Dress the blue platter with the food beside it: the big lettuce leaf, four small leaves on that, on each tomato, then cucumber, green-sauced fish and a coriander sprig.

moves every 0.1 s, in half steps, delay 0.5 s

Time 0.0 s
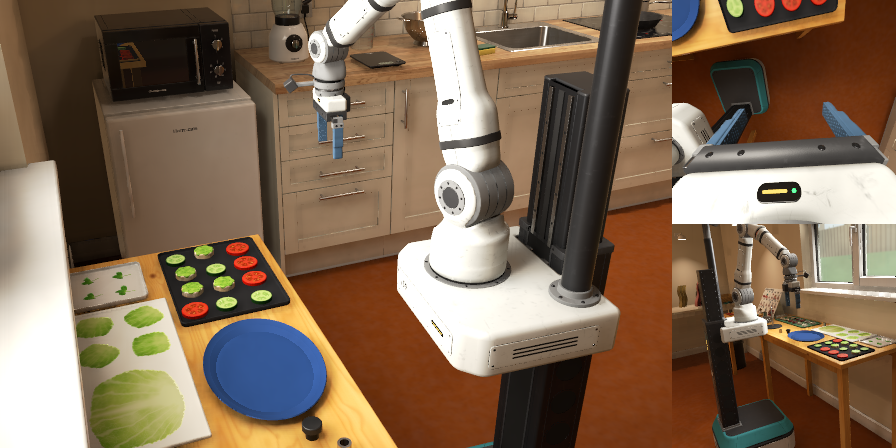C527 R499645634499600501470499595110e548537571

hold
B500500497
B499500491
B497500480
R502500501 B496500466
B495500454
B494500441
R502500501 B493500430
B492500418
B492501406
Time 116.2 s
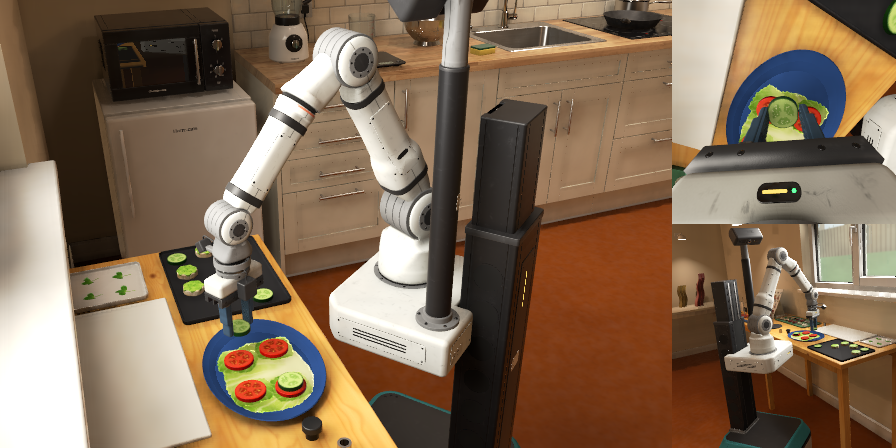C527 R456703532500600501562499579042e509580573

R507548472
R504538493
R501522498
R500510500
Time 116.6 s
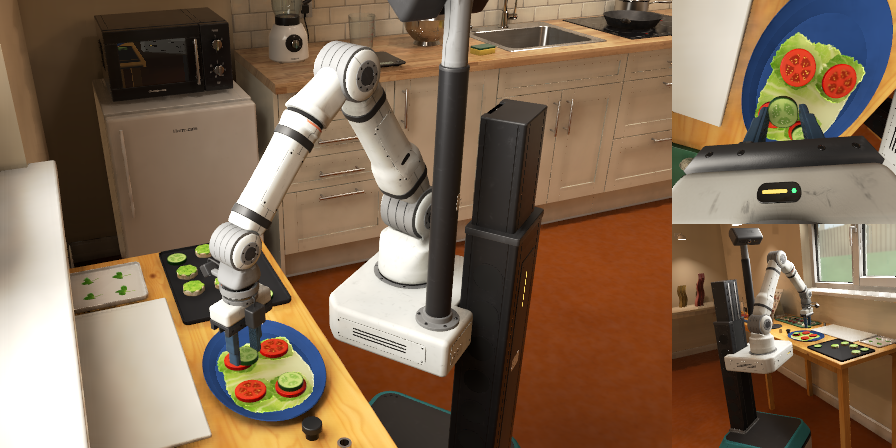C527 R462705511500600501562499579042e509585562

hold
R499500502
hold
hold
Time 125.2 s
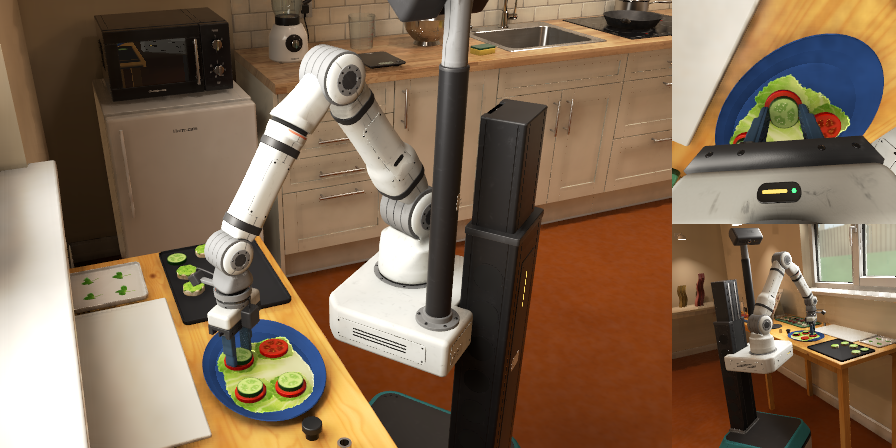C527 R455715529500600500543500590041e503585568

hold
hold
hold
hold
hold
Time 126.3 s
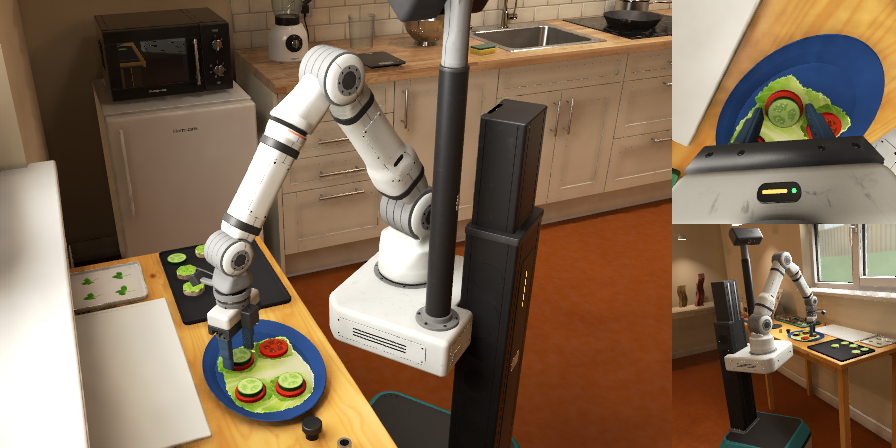C527 R455713529500600500543500590060e503585569

R452498597502492501500
R452502597502490501500
R452500597500490500500
R451500598501490498500
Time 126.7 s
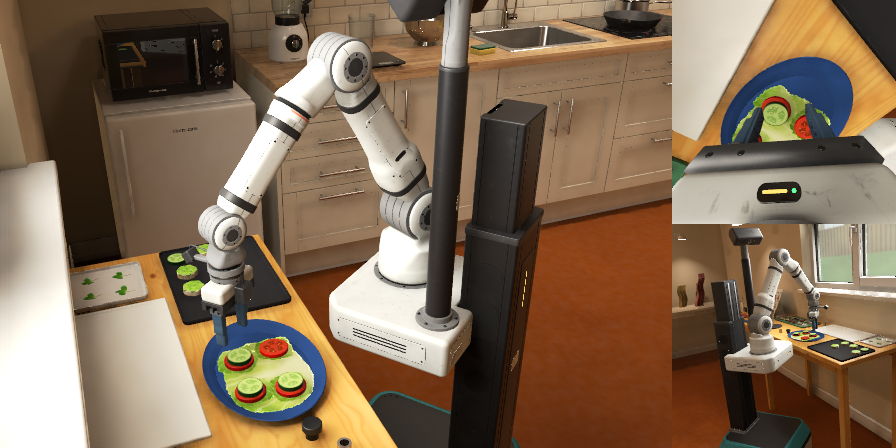C527 R450703540500600499541501591057e506580578

R451500598503492499500
R452500597502492501500
R452500597500490500500
R452500597500490500500
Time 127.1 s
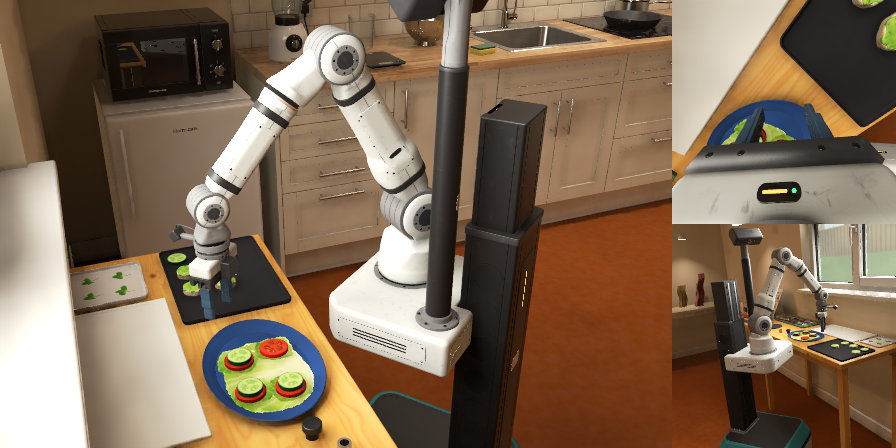C527 R440703560500600499535501594057e502580586

R450500596502490501500
R450500596502492501500
R449500598502492501500
R449500598500490500500
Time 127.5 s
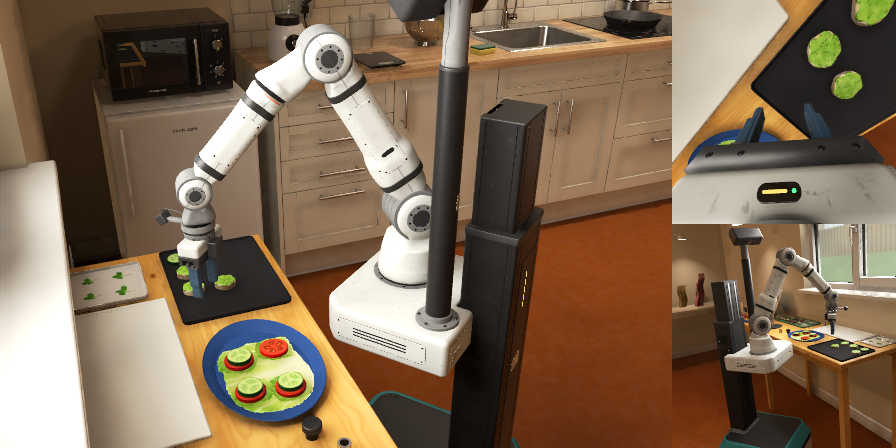C527 R430703580500600499529500596057e497581594

R452500597500490500500
R452500597502492501500
R454502593502492501500
R455502587502490501500
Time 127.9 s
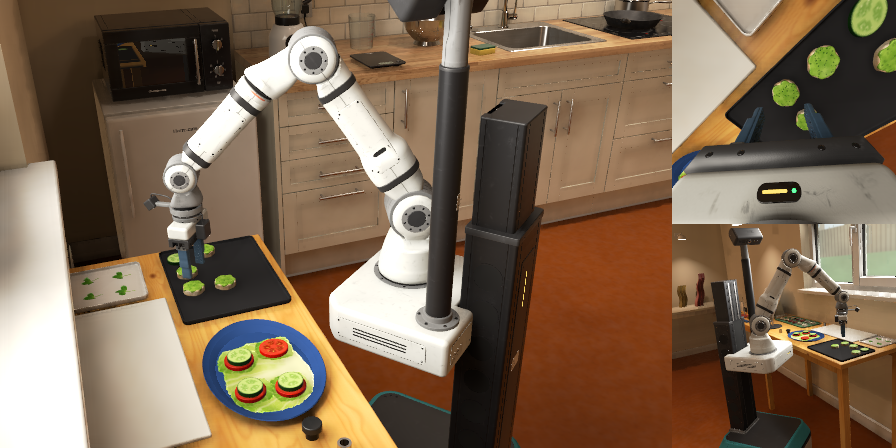C527 R419703600500600500523500597057e491585602

R462510573500490500500
R471516553500492500500
R485520530
R494518513
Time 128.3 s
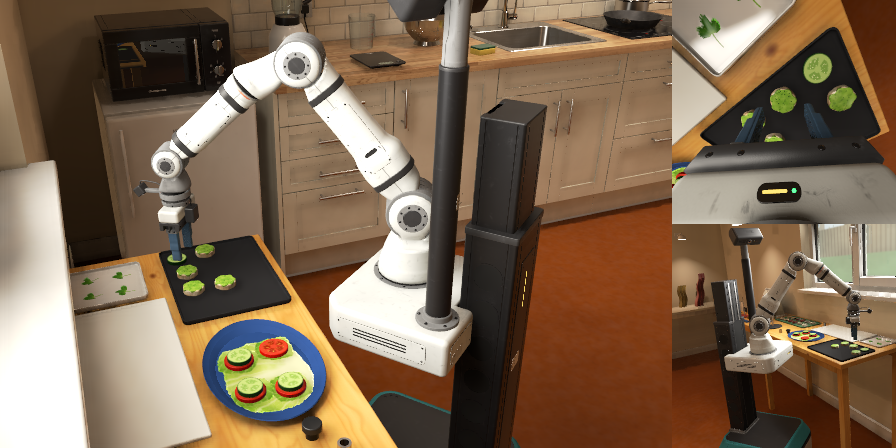C527 R409703620500600500516500599057e484590611

hold
R501504498
hold
hold
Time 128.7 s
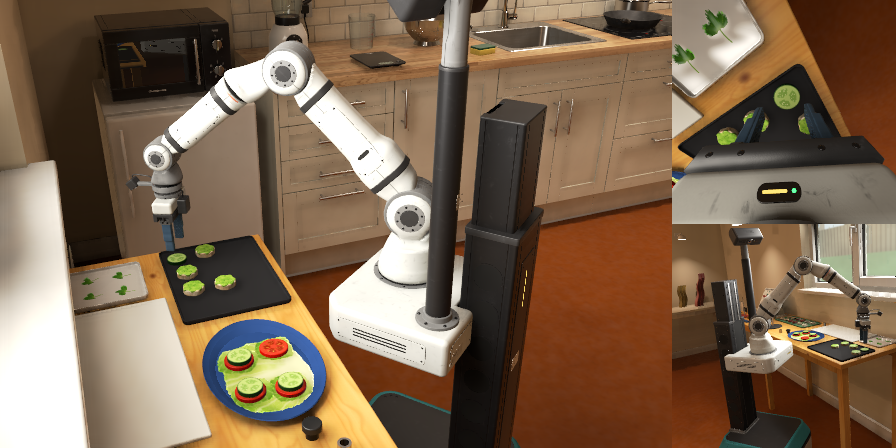C527 R403706632501600500511500599057e479595617

R500514500
R501532498
R501542498
R501540498500498500500
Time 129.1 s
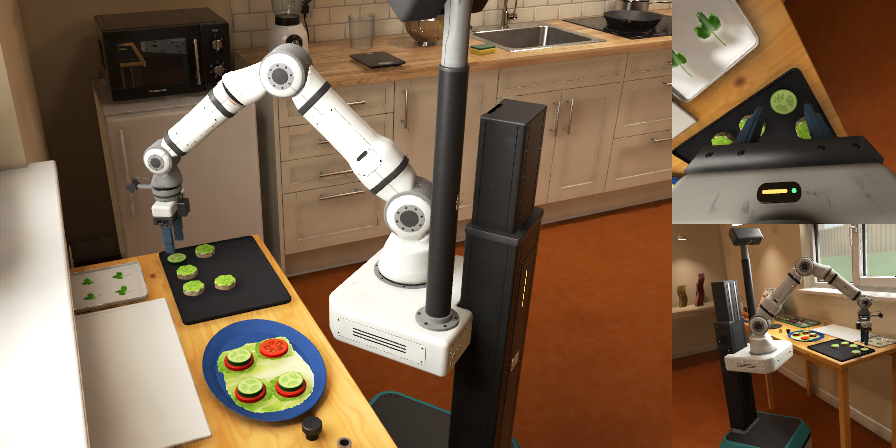C527 R403708632500600500511500599057e478596617

R500530500
R502518501
R502508501
hold
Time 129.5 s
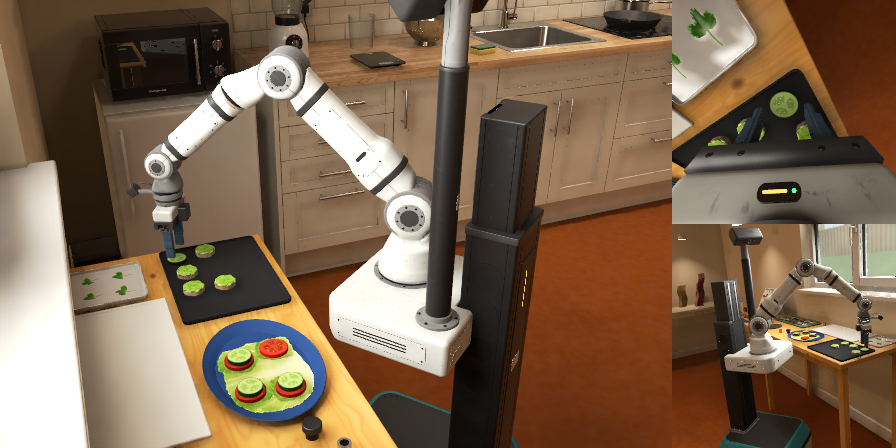C527 R403713632500600500511500599057e476598618

hold
R498498499500500500484
hold
hold
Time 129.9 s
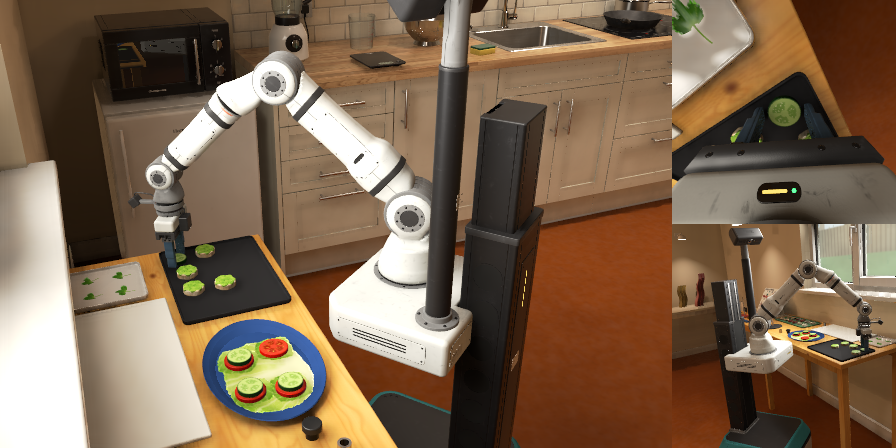C527 R404718632500600500510500600057e474600618

hold
hold
hold
R502498501
R502486501
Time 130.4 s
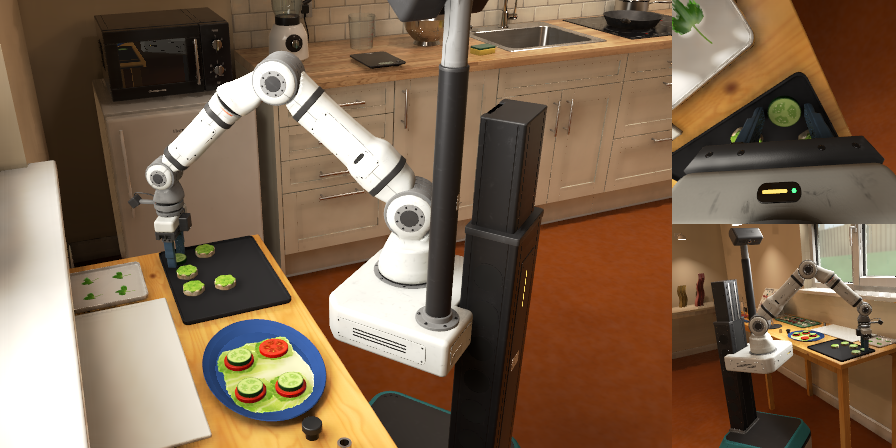C527 R403718632500600500510500600051e474600618

R500470500
R500464500
R501468498
R500474500
R500482500
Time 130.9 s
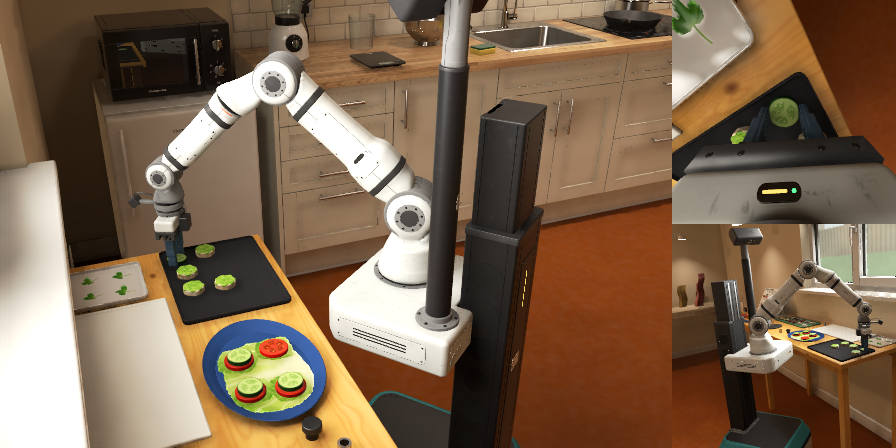C527 R403717632500600500510500600042e475599618

R500490500
hold
hold
hold
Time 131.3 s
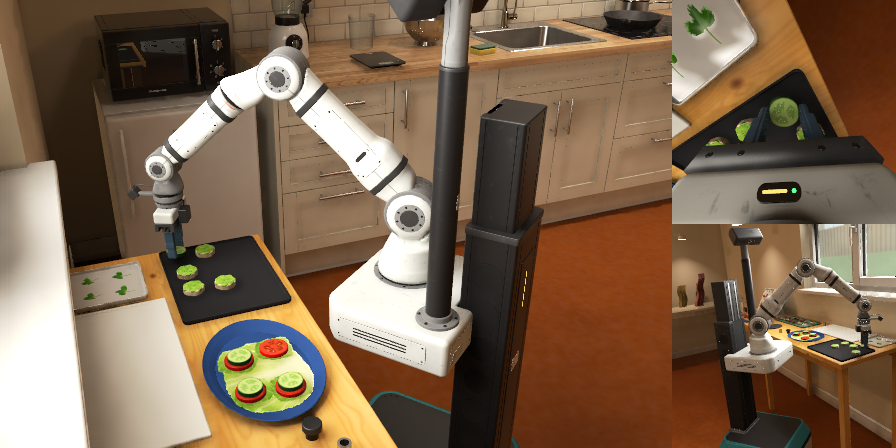C527 R403711632500600500510500600042e477596617

R514490480
R532480458
R552472432
R562476415
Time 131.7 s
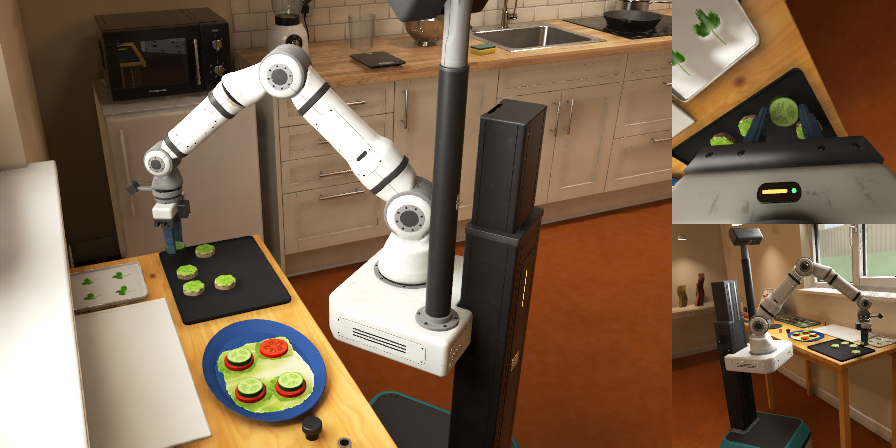C527 R403709632500600500510500600042e478596617

R569484407
R570490403
R570496405
R570498405
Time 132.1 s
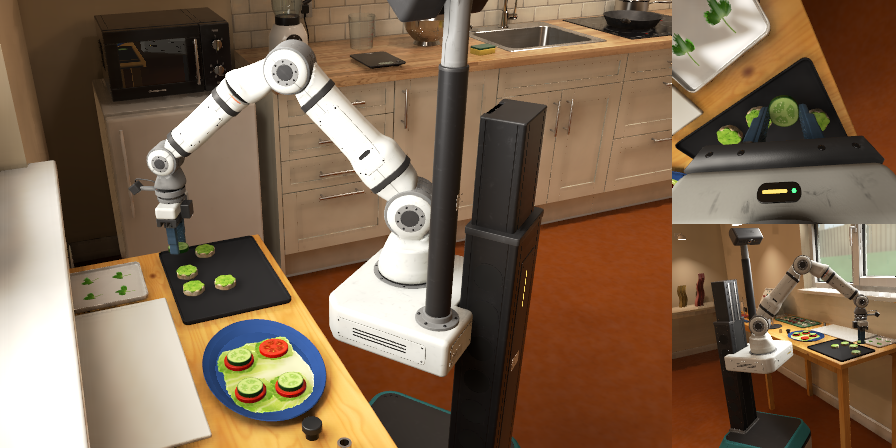C527 R409706624500600500510500600042e483591613

R571500406500500500500
R570500405
R570500405
R570500405
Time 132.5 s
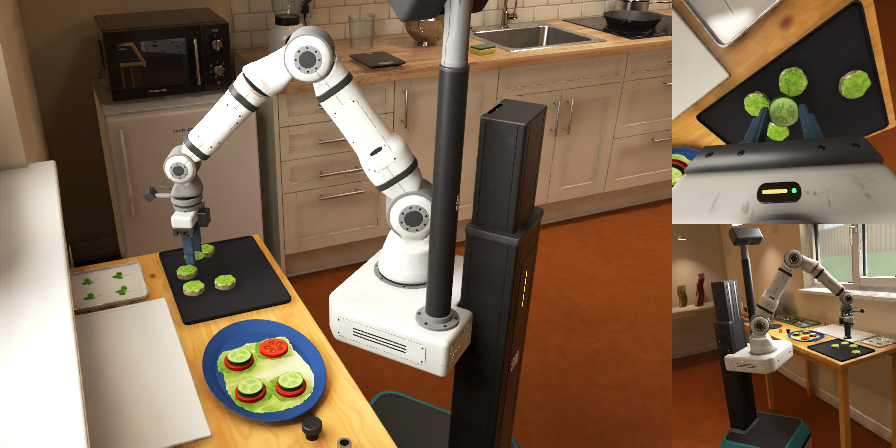C527 R423703605500600500510500599042e493583604

R570500405
R570498405
R568500404
R568500404
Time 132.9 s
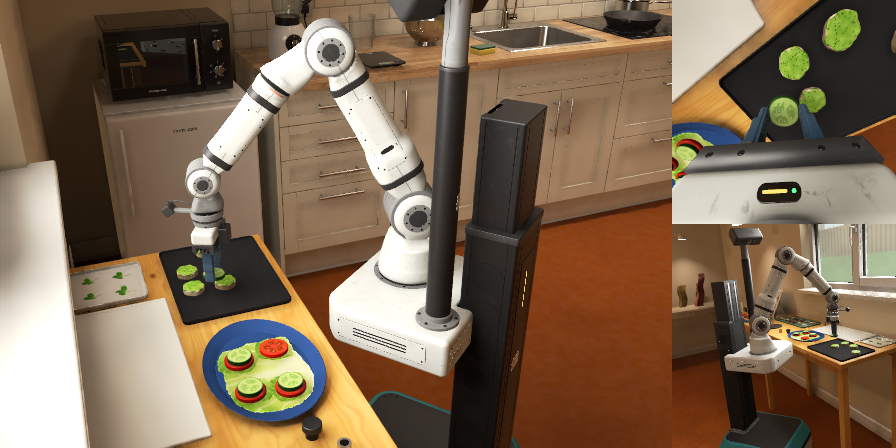C527 R437703585500600501510499599042e503578596

R570500405
R568502404
R562512410
R554528422
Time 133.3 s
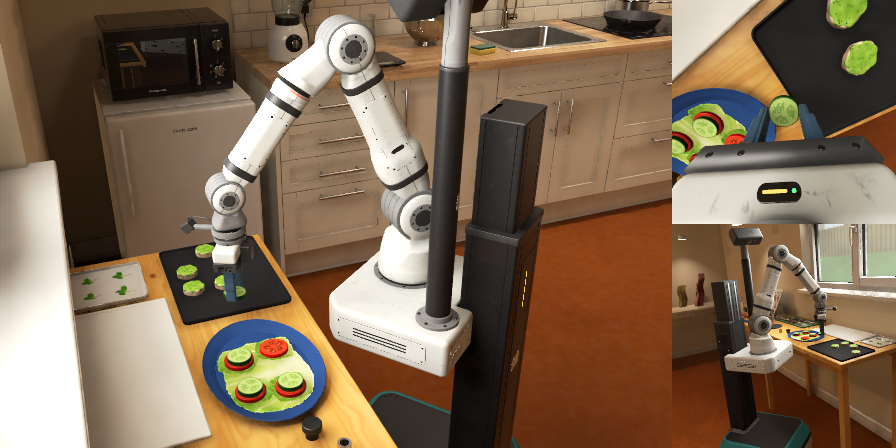C527 R452703565500600501510499599042e511576589

R537542449
R518550473
R504540491
R501524498
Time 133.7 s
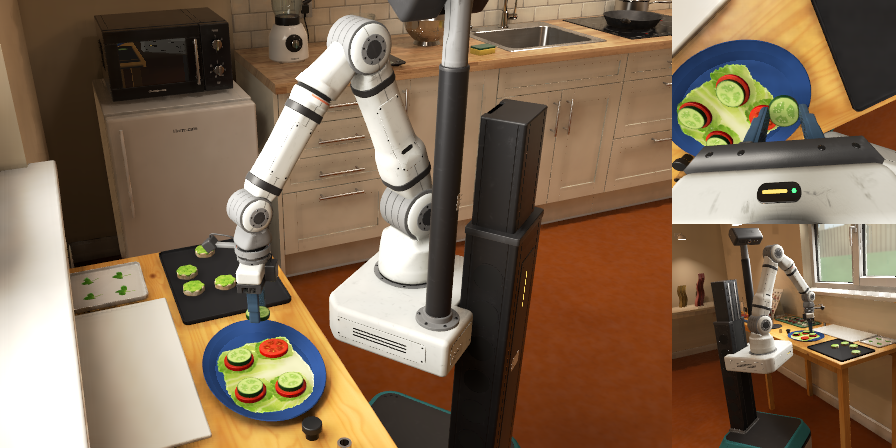C527 R466704546500600501510500599042e516575582

R500510500
hold
hold
hold
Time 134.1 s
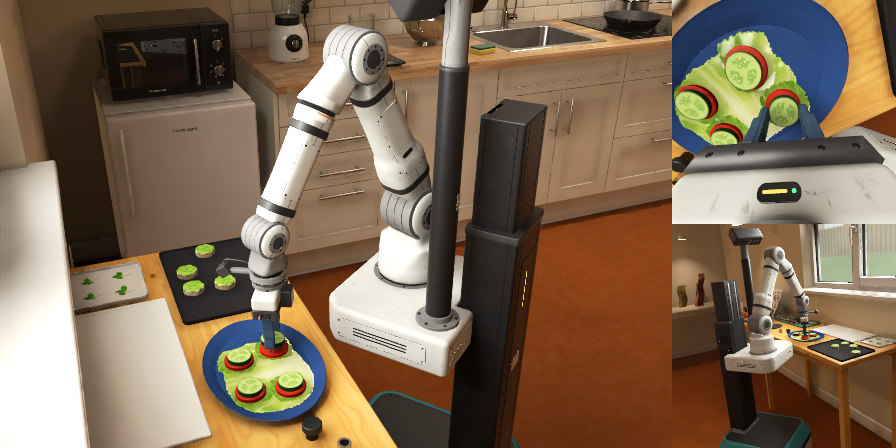C527 R471713539500600500510500599042e512579575

R500500500500500500518
hold
hold
hold
hold
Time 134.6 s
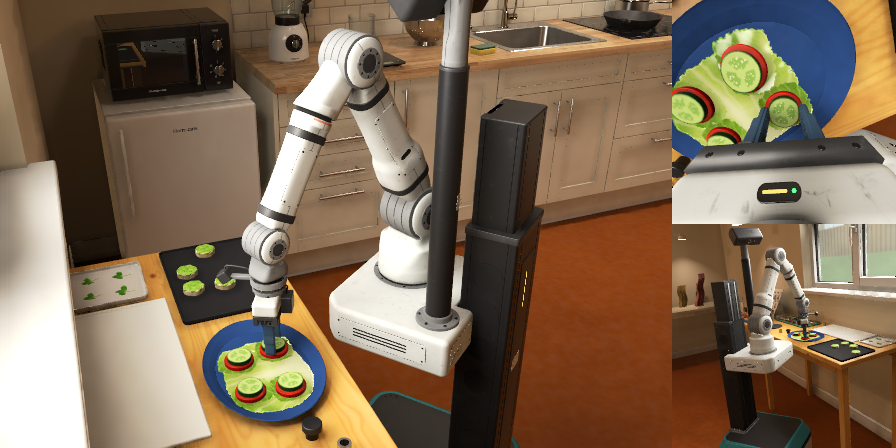C527 R471714539500600500510500599042e511579574

hold
hold
hold
R499478502
R496454507
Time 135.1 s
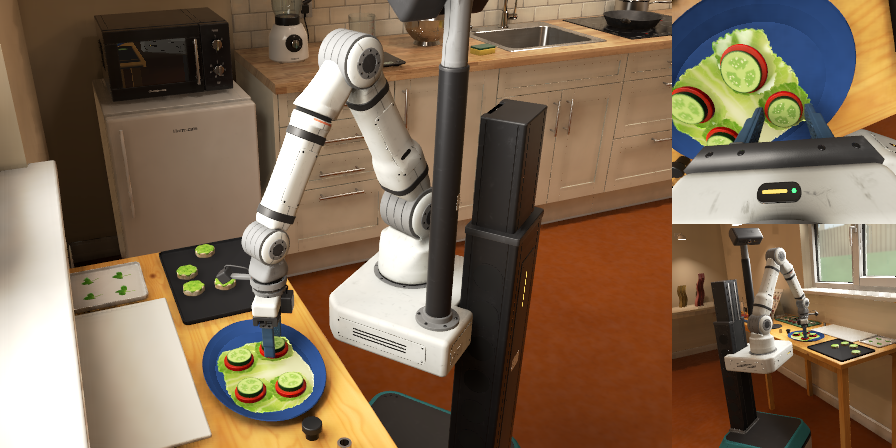C527 R471714539500600500510500599060e511579574

R484440532
R469446558500500500504
R457466581
R451486594
R448498599
R447500601
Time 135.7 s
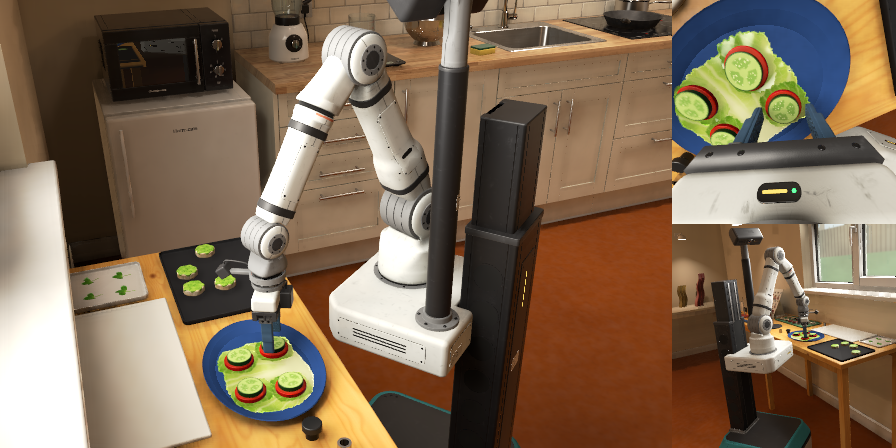C527 R471708540500600500510500600060e516576579

R450500600
R448500599
R447500601
R447502601
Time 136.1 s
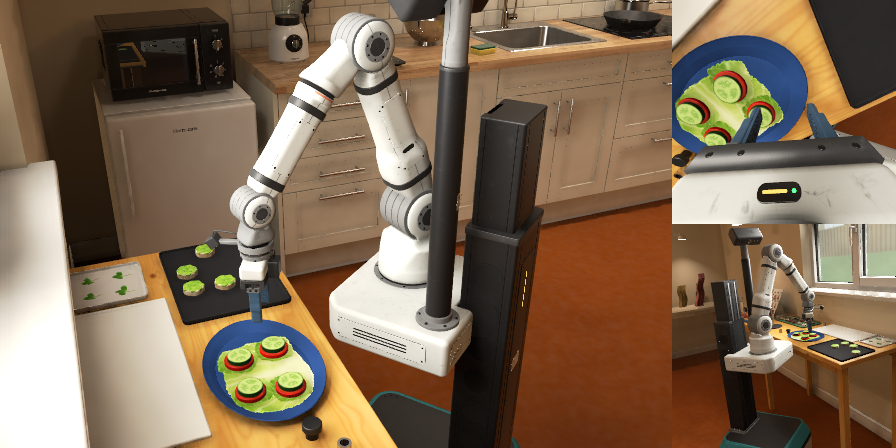C527 R462702557500600499510501599064e516574588

R449504598
R453504590
R461510574
R470516556
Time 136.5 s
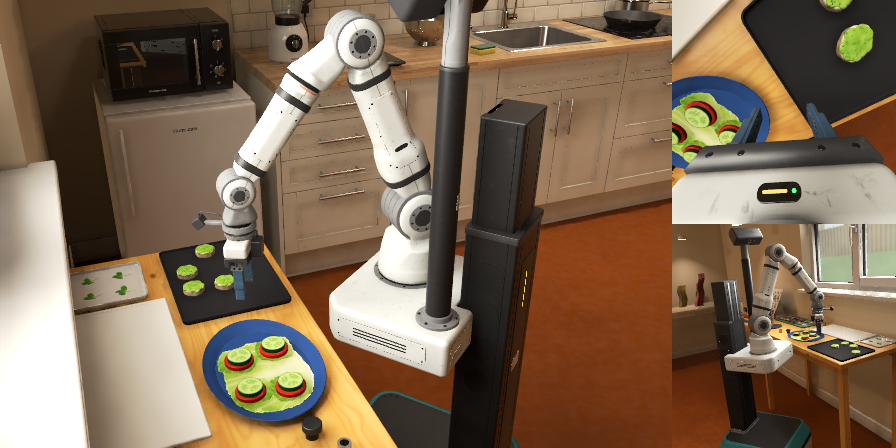C527 R451702578500600499510501599064e511575596

R481522533
R493520514
R499512502
hold
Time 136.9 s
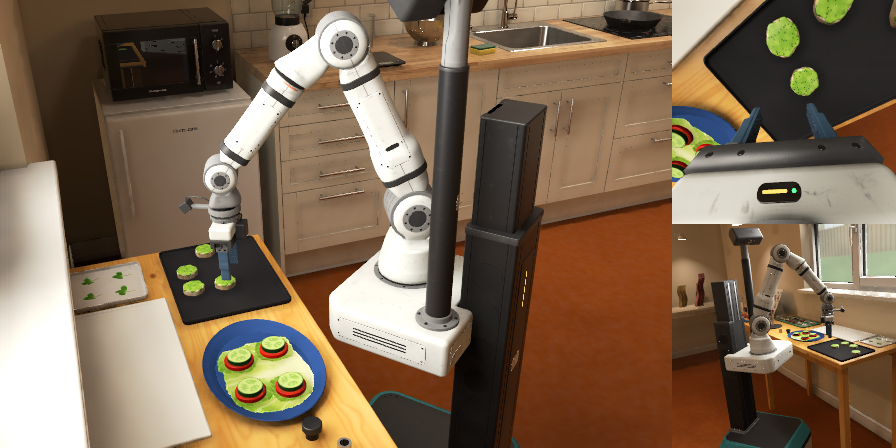C527 R441703597500600500510500599064e505577602

hold
hold
R500518500
R500536500
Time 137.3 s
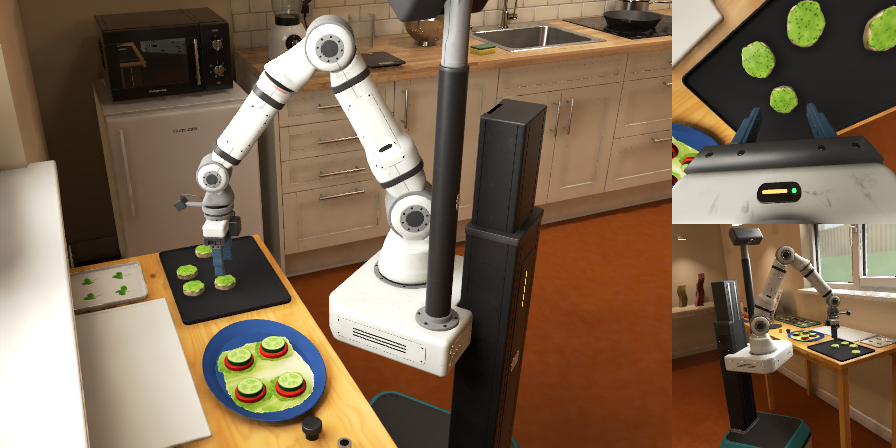C527 R438707603500600500510500600064e501579604

R498546499
R498542499
R500532500
R500520500
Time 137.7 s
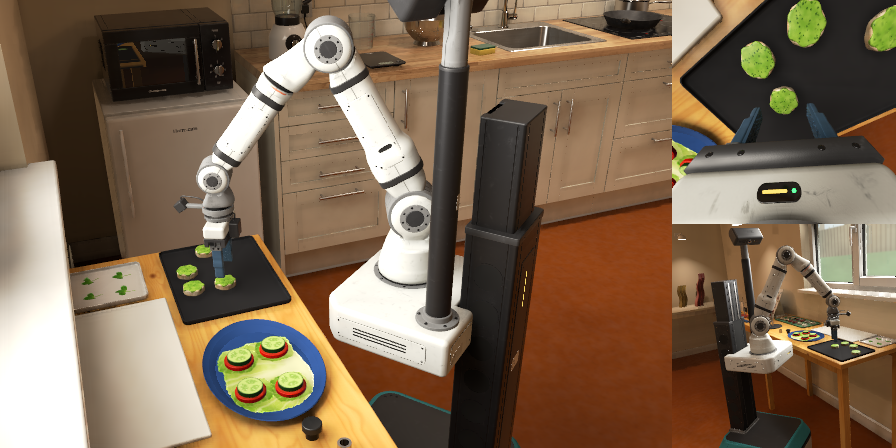C527 R438709603500600500510500599064e500579604

hold
hold
hold
R502500501500500500478
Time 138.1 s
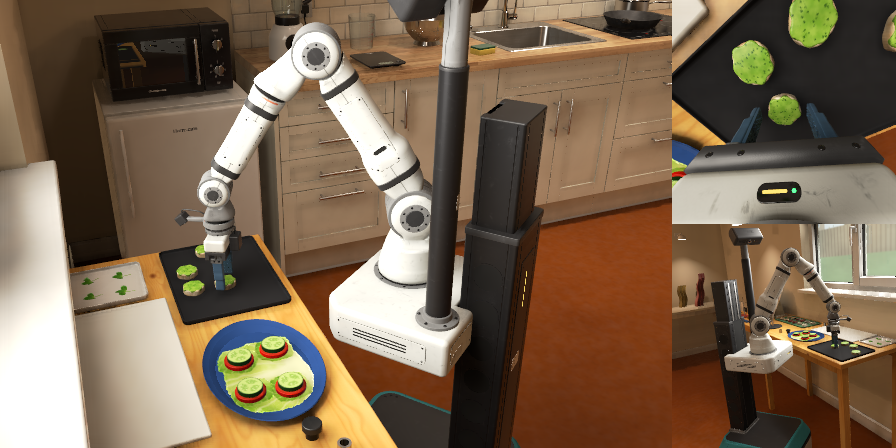C527 R437717603500600500510500599064e493583603

hold
R500500500
hold
hold
hold
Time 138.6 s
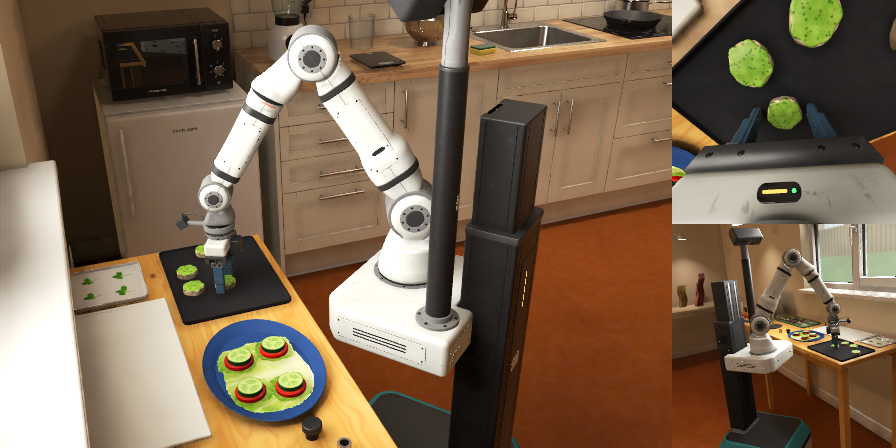C527 R438718603500600500510500599064e493583603

R500490500
R500476500
R500466500
R500466500
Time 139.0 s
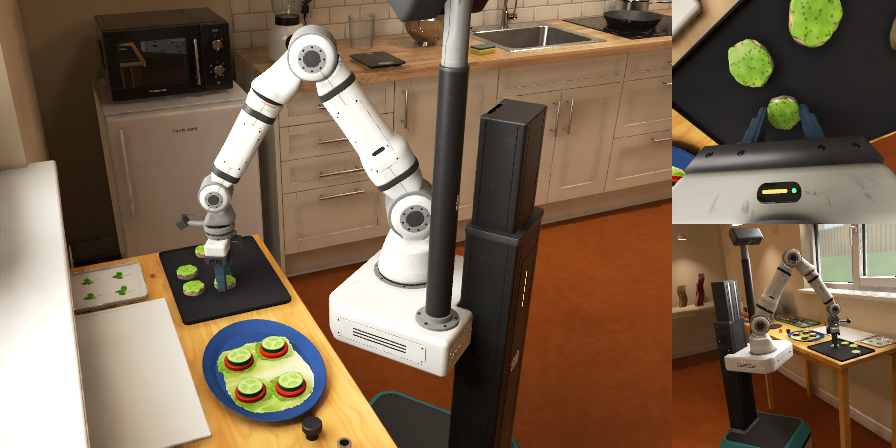C527 R438718603500600500510500599044e493583603

R500470500
R500478500
R500486500
hold
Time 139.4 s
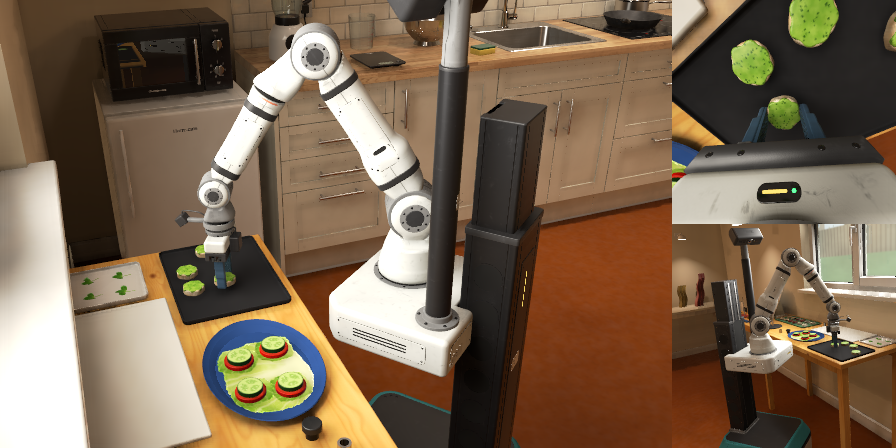C527 R438714603500600500510500599044e496582603

hold
hold
R511486479
R522474455
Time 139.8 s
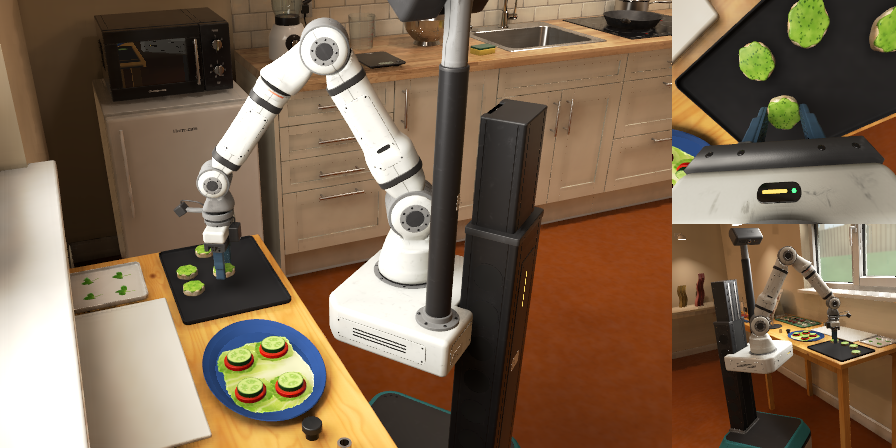C527 R437709603500600500510500599044e499580603

R537464427
R545468410
R551478398
R551488393
R551496393
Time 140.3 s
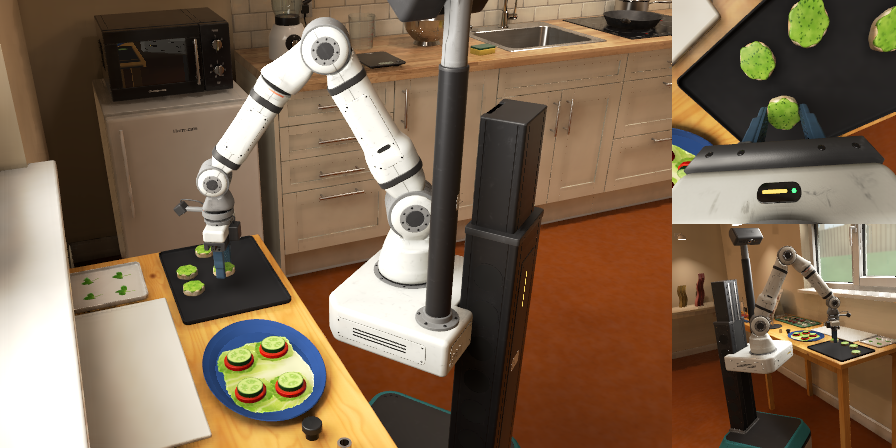C527 R439707600500600500510500599044e502578602

R551498393
R553500393
R552500392
R552500392498500499497
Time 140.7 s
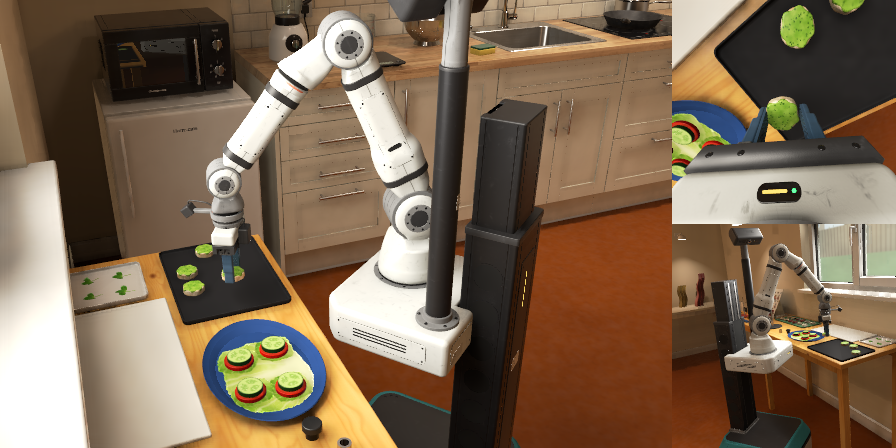C527 R448702581500600501510499599044e511575595

R552500392
R552500392500500500496
R552500392500500500509
R547500396
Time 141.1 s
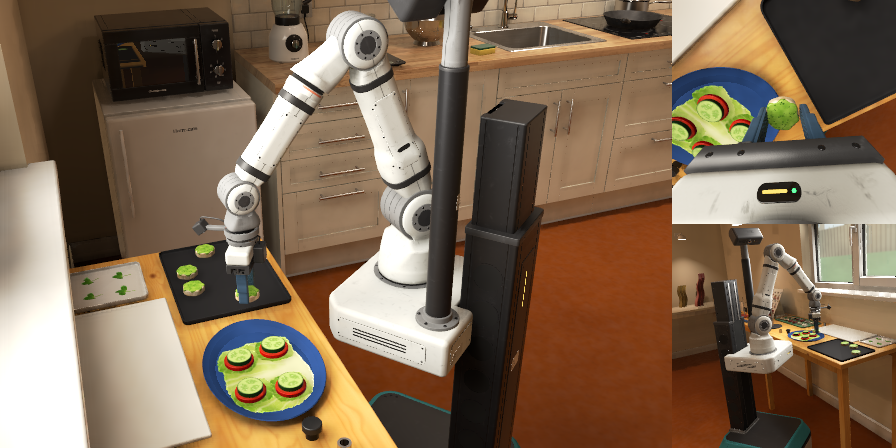C527 R459701559500600501510499599044e516574587

R530500435
hold
hold
R500500500500500500500
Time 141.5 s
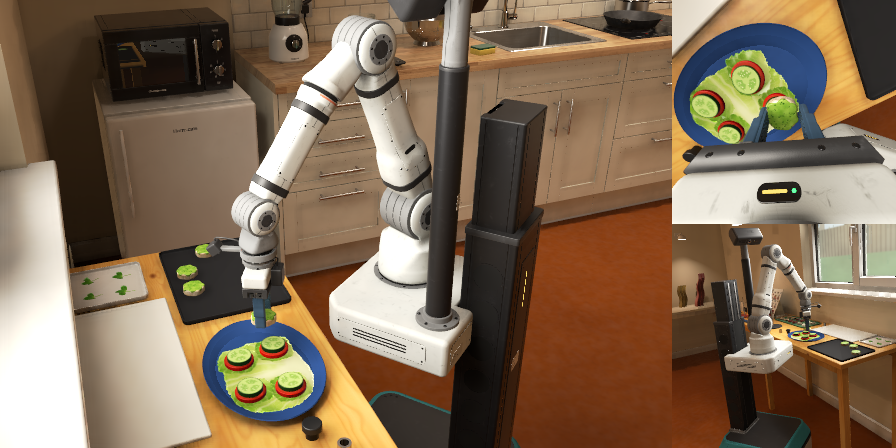C527 R469701537500600501510499599042e518576578

hold
R506500487
R515498465
R527506442
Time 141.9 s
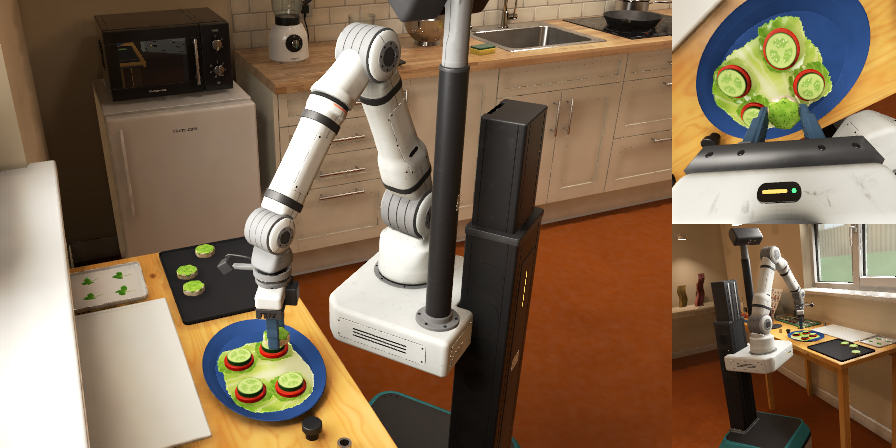C527 R475701526500600501510499599043e519576575

R535518426
R531534433498500499500
R520544456
R508544484497500501500
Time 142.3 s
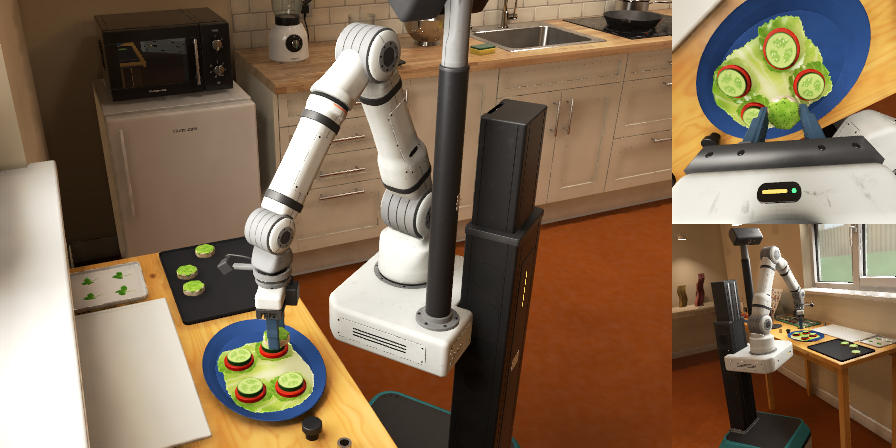C527 R475701524500600501510499599043e519577573

R502530496
R502516501
R500506500
hold
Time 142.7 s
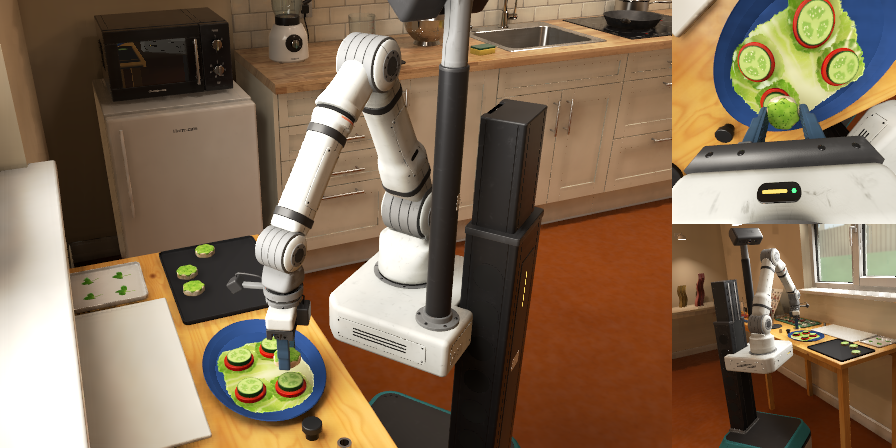C527 R482706511500600501510499599043e518581563

hold
hold
R500498500500500500520
hold
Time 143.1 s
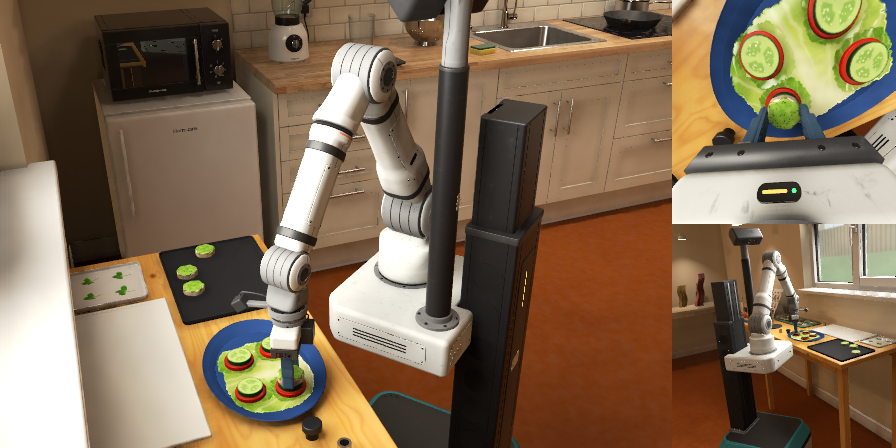C527 R482712510500600500510500599043e517583561

hold
hold
hold
hold
hold
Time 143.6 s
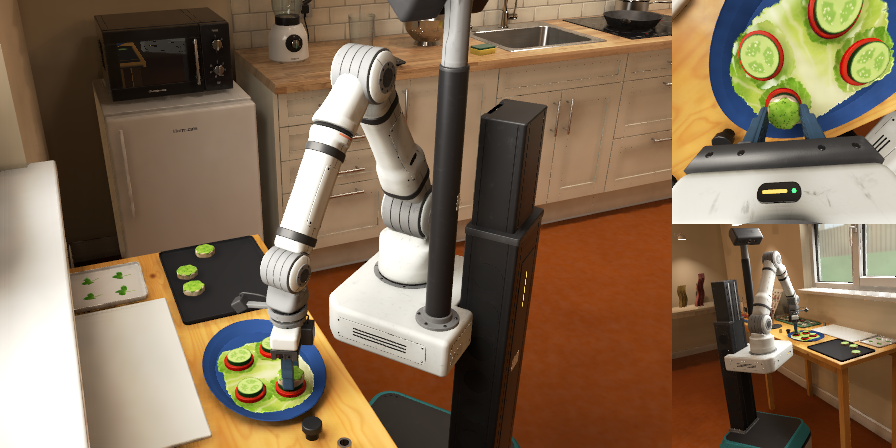C527 R482712510500600500510500599053e517583561

hold
R498478504
R493458510
R476450535
R456460561
R443476579
R439490586
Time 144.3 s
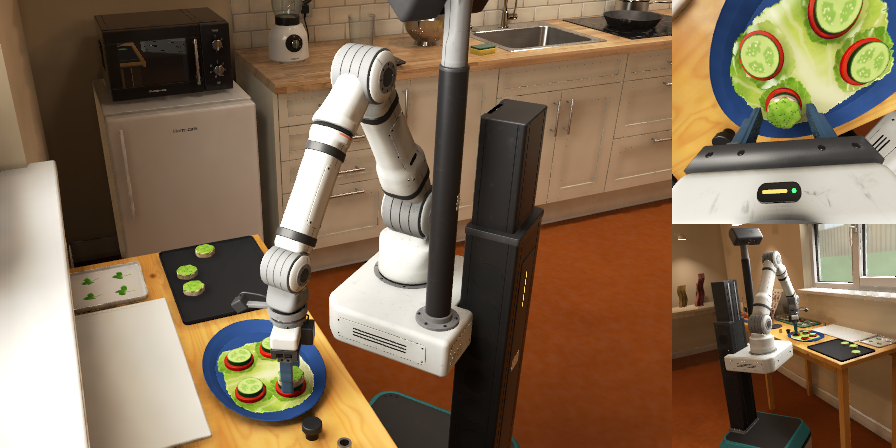C527 R482712510500600500510500599063e517582562

R438500590
R437500591
R437500591
R436500589
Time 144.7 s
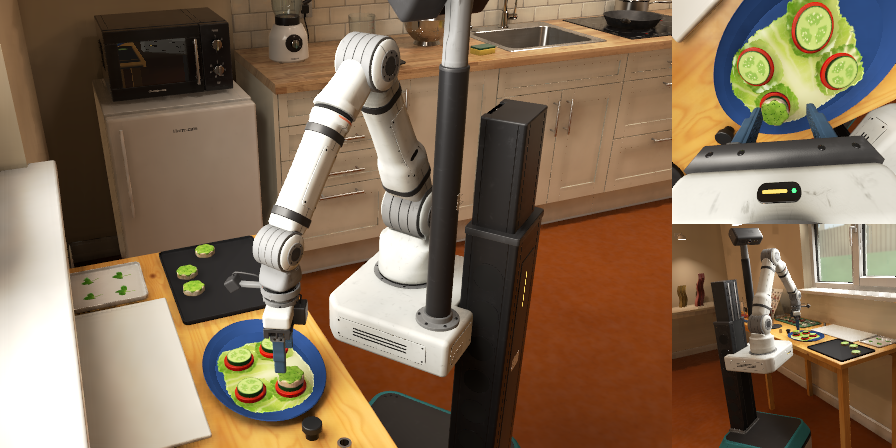C527 R474702521500600500510500599063e518578571

R436502589501500498500
R436502589
R435500590
R435500590
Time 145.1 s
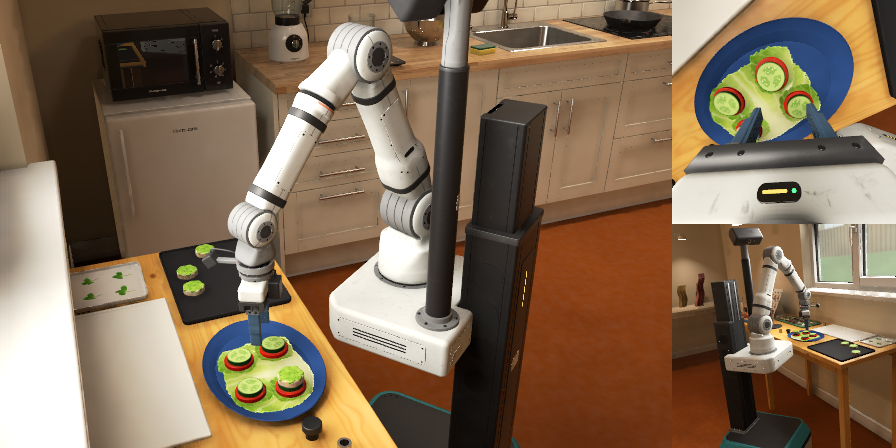C527 R463702537500600500510500599063e514577579

R434500588
R434500588
R435500590
R436502589
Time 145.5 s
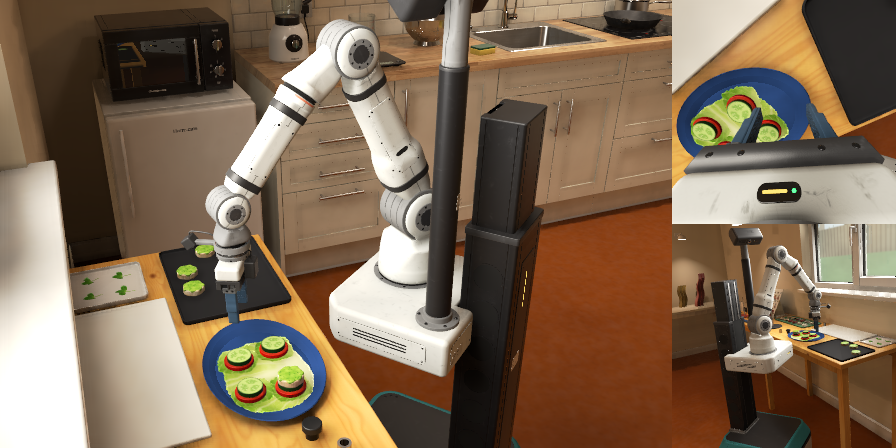C527 R450702556501600499510500599063e508577586

R438502585
R440504580
R453510568
R463516551
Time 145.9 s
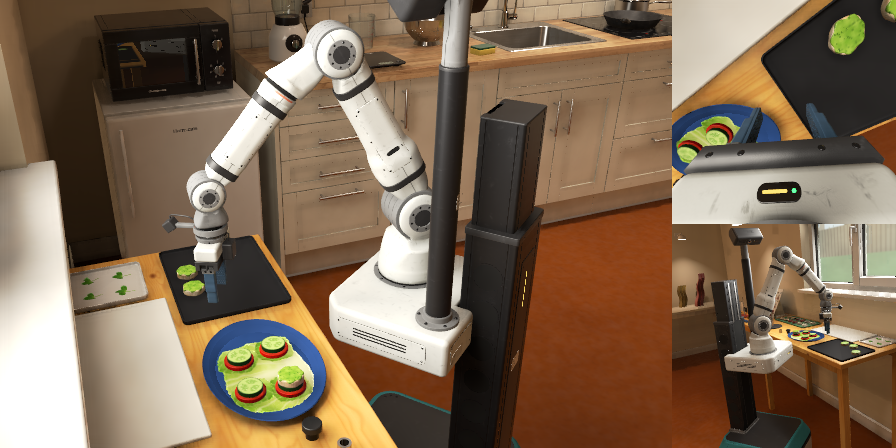C527 R436702574501600500510500599063e501580593

R479520528
R490518511
R499510502
hold
